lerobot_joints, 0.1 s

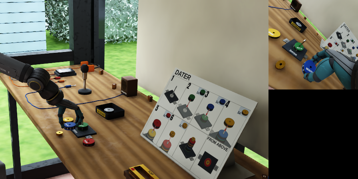R joints 61 -10 17 123 28 34 -40, 376 -223 874, 1 0 -100, 92 -38 1, 36, tips 13 14 105, 20 63 106, 6 62 105. Torso joints 370. Base. Camera -360 -1284 1459, 67 67 -33, 71 -70 4
{"j1.pos": 60.6, "j2.pos": -10.2, "j3.pos": 16.8, "j4.pos": 123.3, "j5.pos": 28.1, "j6.pos": 33.9, "j7.pos": -39.5, "grip.pos": 45, "thumb_x.pos": 12.8, "thumb_y.pos": 13.6, "thumb_z.pos": 104.5, "index_x.pos": 19.9, "index_y.pos": 62.6, "index_z.pos": 105.5, "middle_x.pos": 5.6, "middle_y.pos": 62.2, "middle_z.pos": 104.9, "t1.pos": 369.8, "forward.pos": 0.0, "left.pos": 0.0, "turn_left.pos": 0.0}

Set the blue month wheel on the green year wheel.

{"j1.pos": 64.6, "j2.pos": -10.1, "j3.pos": 25.0, "j4.pos": 114.6, "j5.pos": 21.7, "j6.pos": 40.2, "j7.pos": -28.3, "grip.pos": 27, "thumb_x.pos": 13.7, "thumb_y.pos": 28.1, "thumb_z.pos": 102.5, "index_x.pos": 18.9, "index_y.pos": 55.1, "index_z.pos": 104.1, "middle_x.pos": 5.5, "middle_y.pos": 55.7, "middle_z.pos": 103.1, "t1.pos": 369.7, "forward.pos": 0.1, "left.pos": -0.1, "turn_left.pos": 0.0}
